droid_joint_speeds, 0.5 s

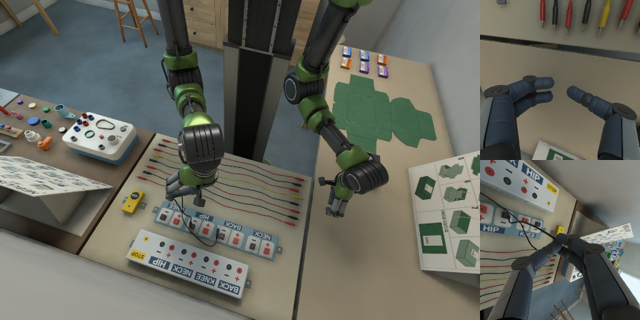R joints -32 8 108 -3 -115 94, 478 -85 236, 32 -60 -74, 34 -65 67, 0, tips 0 -6 146, 12 3 147, -12 2 147. L joints 37 -14 109 -14 -111 -41, 313 396 82, 31 0 -95, -95 1 -31, 18, tips 0 18 130, 12 -16 130, -12 -17 131. Torso joints 760. Base. Camera 664 124 810, -52 -10 -85, -28 96 6

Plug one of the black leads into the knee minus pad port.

[0.00, 0.00, 0.00, 0.00, 0.00, 0.00, 1.00, 0.000, 0.000, 0.000, 0.000, 0.000, 0.000, 0.000, 0.000, 0.000, 0.00, 0.00, 0.00, 0.00, 0.00, 0.00, 0.86, 0.000, 0.000, 0.000, 0.000, 0.000, 0.000, 0.000, 0.000, 0.000, 0.000, 0.000, 0.000, 0.000]
